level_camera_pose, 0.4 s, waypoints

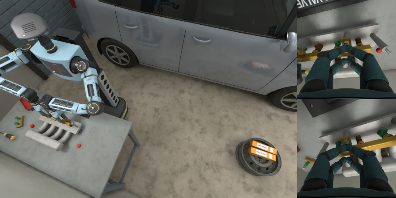R -861 992 435, -12 98 -17, 80 0 -60, 0, tips 18 -5 130, 19 5 130, -19 5 130, -19 -5 130. L -717 992 381, -11 98 -18, 85 0 -52, 0, tips 18 5 130, 19 -5 130, -19 -5 130, -19 5 130. Base. Camera 1950, -6 88 47, 100 6 0
R285748359488598483580500440000t500500500i500500500m500500500r500500500 L321748345489598482585500448000t500500500i500500500m500500500r500500500 B500500500

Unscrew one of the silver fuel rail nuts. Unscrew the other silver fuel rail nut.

R283746361480598494527500404009t500493501i500507501m500508501r500493501 L319747347481598492536500407009t500507501i500493501m500492501r500507501
